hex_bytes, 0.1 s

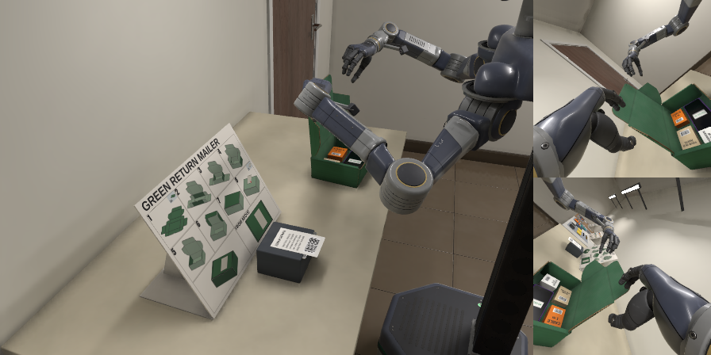R 280 474 1464, -51 79 -33, -46 -58 -67, 61, tips 15 9 124, 24 85 125, 6 84 125, -9 40 65, -21 39 60. L 142 477 1185, -3 79 61, -29 57 -76, 61, tips 15 -9 124, 24 -85 125, 6 -85 125, -10 -40 66, -21 -39 59. Base. Camera 742, -1 51 86, 100 2 0

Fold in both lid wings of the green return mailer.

7C58918107E78508A349F8007F380080080D80080080D8008008008008008008008D585084A7897ED8406447FF7CE7FB80080E800800818801800800800800800800800800800
